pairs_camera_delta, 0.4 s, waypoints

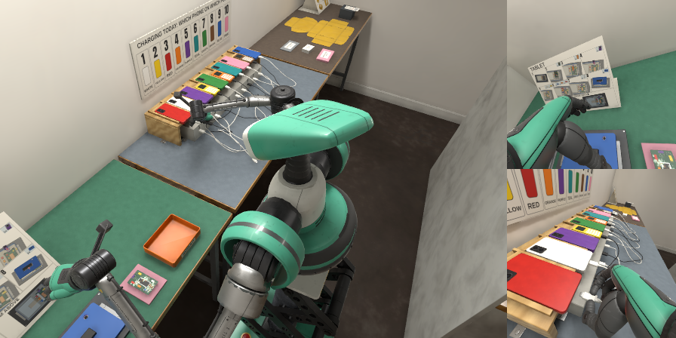R -263 -207 1437, -44 47 77, 46 -61 64, 3, tips 18 34 106, 18 58 108, 6 46 63, -10 43 55, -22 42 51. L -434 290 814, -5 56 83, 100 7 2, 96, tips 15 12 123, 21 -106 124, 4 -106 125, -13 -107 122, -28 -104 102. Base. Camera 1014, 6 -70 -72

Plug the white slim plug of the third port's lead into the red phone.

R: position x=-8 y=-4 z=+1 rotation rx=+0.9 ry=-0.1 rz=-0.4 grip=-2 thumb thumb_x=+1 thumb_y=+7 thumb_z=-3 index index_x=+1 index_y=-8 index_z=-5 middle middle_x=+0 middle_y=+0 middle_z=+0 ring ring_x=+0 ring_y=+1 ring_z=+0 little little_x=+1 little_y=-1 little_z=+0 | L: position x=+0 y=+0 z=+0
